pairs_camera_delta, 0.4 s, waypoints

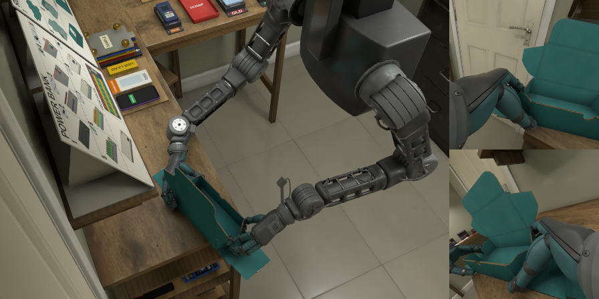R -105 136 1504, 58 81 -7, -71 46 -54, 96, tips 15 -18 119, 21 112 121, 4 113 122, -13 108 121. L 40 241 1426, -73 25 64, 40 -60 69, 75, tips 15 -3 126, 20 -91 128, 4 -95 126, -13 -97 121. Base. Camera 2110, 0 -60 -80

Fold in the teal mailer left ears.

R: position x=+1 y=+0 z=+0 rotation rx=+0.0 ry=-0.2 rz=-0.1 thumb thumb_x=+0 thumb_y=+0 thumb_z=+0 index index_x=+0 index_y=-1 index_z=+0 middle middle_x=+0 middle_y=+0 middle_z=+0 ring ring_x=+0 ring_y=+0 ring_z=+0 | L: position x=+2 y=-3 z=+2 rotation rx=+0.2 ry=-0.5 rz=-0.3 grip=+2 thumb thumb_x=+1 thumb_y=+4 thumb_z=+0 index index_x=+0 index_y=+0 index_z=-3 middle middle_x=+0 middle_y=+3 middle_z=-1 ring ring_x=+0 ring_y=+8 ring_z=+0 | base forward=+0 left=+0 turn_left=+0.0
